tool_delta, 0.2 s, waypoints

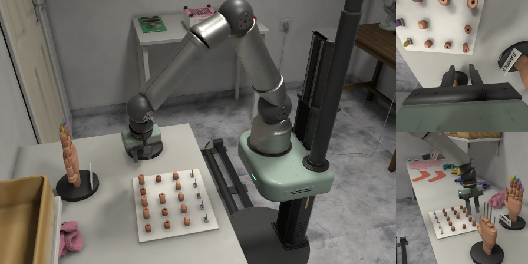R -180 735 909, -10 96 25, -93 1 -38, 34. Camera 841, 0 58 82, 100 0 0

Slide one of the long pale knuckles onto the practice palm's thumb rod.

R517510518504497513500
